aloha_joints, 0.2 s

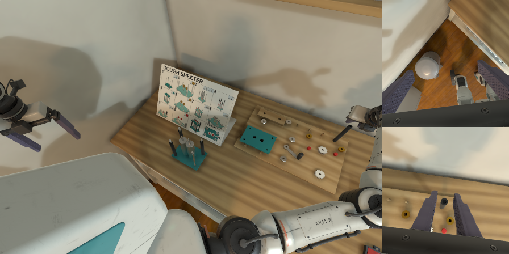R joints 101 100 -94 51 -96 62 1, 288 -893 172, 34 -41 -85, -77 -64 0, 32. L joints 131 31 -115 74 123 -98 37, 509 222 348, 0 0 -100, 0 -100 0, 128. Torso joints 395. Base. Camera 44 -180 890, 54 -8 -84, -30 -95 -10
[2.288, 0.545, -2.015, 1.283, 2.153, -1.715, 0.644, 1.00, 1.767, 1.743, -1.644, 0.893, -1.682, 1.083, 0.022, 0.25, 0.395, 0.000, 0.000, 0.000]

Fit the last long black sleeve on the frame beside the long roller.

[2.288, 0.544, -2.015, 1.283, 2.153, -1.715, 0.644, 1.00, 1.752, 1.740, -1.690, 0.884, -1.640, 1.037, 0.020, 0.25, 0.395, 0.000, 0.000, 0.000]
